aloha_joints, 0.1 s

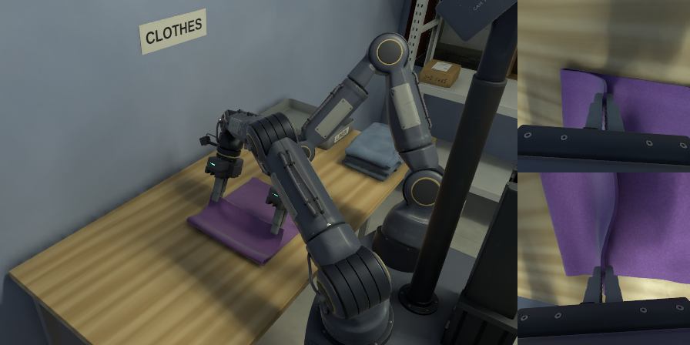R joints -14 34 14 120 -17 26 42, 361 5 53, 2 36 -93, -4 -93 -36, 4. L joints -31 70 -3 51 -33 82 38, 577 -3 54, 1 35 -94, -4 -93 -35, 3. Torso joints 460. Base. Camera -135 801 842, 48 -68 -55, -80 -59 3
[-0.532, 1.226, -0.060, 0.889, -0.569, 1.426, 0.658, 0.03, -0.238, 0.591, 0.241, 2.095, -0.290, 0.462, 0.736, 0.04, 0.460, 0.000, 0.000, 0.000]

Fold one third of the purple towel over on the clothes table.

[-0.547, 1.265, -0.071, 0.859, -0.577, 1.438, 0.672, 0.05, -0.178, 0.606, 0.261, 2.113, -0.282, 0.425, 0.690, 0.06, 0.460, 0.000, 0.000, 0.000]
